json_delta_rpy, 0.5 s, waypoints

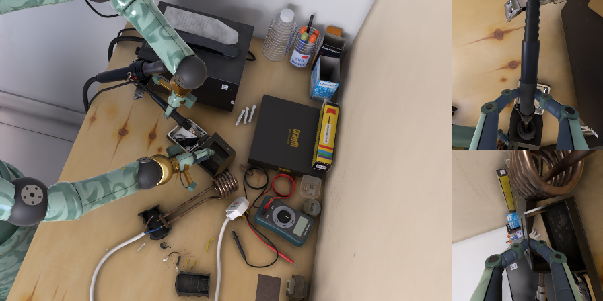R 577 156 62, 69 66 -30, -34 -7 -94, 0, tips 0 -3 95, 0 3 96. L 467 220 95, -18 5 -98, 33 94 -1, 10, tips 0 11 95, 0 -10 96. Camera 594 -419 1104, 1 50 -87, 97 22 14

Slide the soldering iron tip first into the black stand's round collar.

{"right": {"position": {"x": -0.1, "y": -0.1, "z": -0.1}, "thumb": {"thumb_x": 0.0, "thumb_y": 23.2, "thumb_z": -18.7}, "index": {"index_x": 0.0, "index_y": -34.9, "index_z": -42.0}}, "left": {"position": {"x": 15.3, "y": 1.5, "z": -7.5}, "rotation": {"roll": -0.2, "pitch": -0.7, "yaw": -4.0}, "grip": 0.00, "thumb": {"thumb_x": 0.0, "thumb_y": -26.3, "thumb_z": -17.3}, "index": {"index_x": 0.0, "index_y": 36.8, "index_z": -36.0}}}
